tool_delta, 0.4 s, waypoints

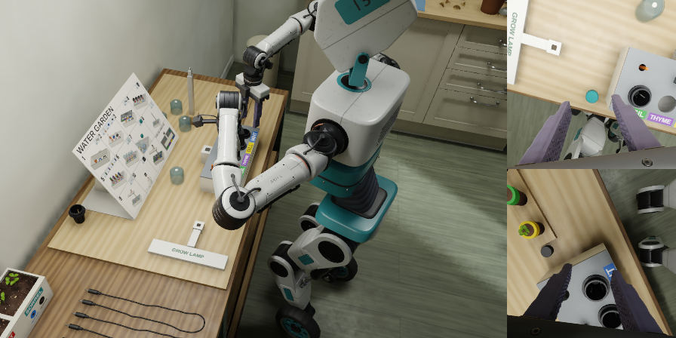R 49 1015 1259, 0 100 0, 66 0 -75, 58. L -22 957 933, 0 100 0, -20 0 98, 61. Base. Camera 1148, 4 71 70, 100 -6 0

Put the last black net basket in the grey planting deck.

R501500500500500500500 L500501500 B500500412
